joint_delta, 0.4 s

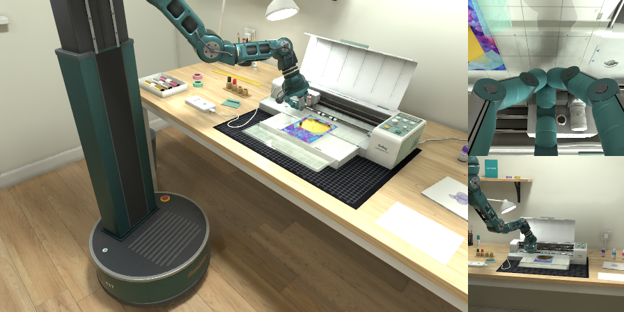R joints -49 32 59 -29 -74 -73, 473 416 70, 13 45 -88, -71 66 23, 0, tips 0 -8 153, 8 5 153, -7 4 154. Torso joints 702. Base. Camera 834 -736 626, -41 72 -56, 86 51 3

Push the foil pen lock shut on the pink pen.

R491541424491525526499t500506497i494497496m507496496 B500500500
